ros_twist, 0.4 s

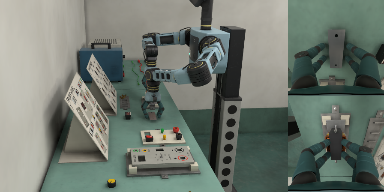R 364 4 100, 0 0 -100, 100 -1 0, 24, tips 19 -20 130, 19 20 131, -19 20 131, -19 -20 131. L 379 224 17, 0 0 -100, 100 -1 0, 50, tips 19 33 131, 19 -33 131, -19 -33 131, -19 33 131. Base. Camera 581 1778 635, -9 -95 -31, -100 10 1

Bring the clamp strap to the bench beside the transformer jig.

right_twist: {linear: {x: 0.000, y: 0.000, z: -0.016}, angular: {x: 0.00, y: 0.00, z: 0.00}}
right_gripper: {position: 0.009}
right_thumb: {thumb_x: 0.000, thumb_y: 0.000, thumb_z: 0.000}
right_index: {index_x: 0.000, index_y: 0.000, index_z: 0.000}
right_middle: {middle_x: 0.000, middle_y: 0.000, middle_z: 0.000}
right_ring: {ring_x: 0.000, ring_y: 0.000, ring_z: 0.000}
left_twist: {linear: {x: 0.000, y: 0.000, z: 0.000}, angular: {x: 0.00, y: 0.00, z: 0.00}}
left_gripper: {position: 0.050}
left_thumb: {thumb_x: 0.000, thumb_y: 0.000, thumb_z: 0.000}
left_index: {index_x: 0.000, index_y: 0.000, index_z: 0.000}
left_middle: {middle_x: 0.000, middle_y: 0.000, middle_z: 0.000}
left_ring: {ring_x: 0.000, ring_y: 0.000, ring_z: 0.000}
cmd_vel: {linear: {x: 0.000, y: 0.000}, angular: {z: 0.000}}
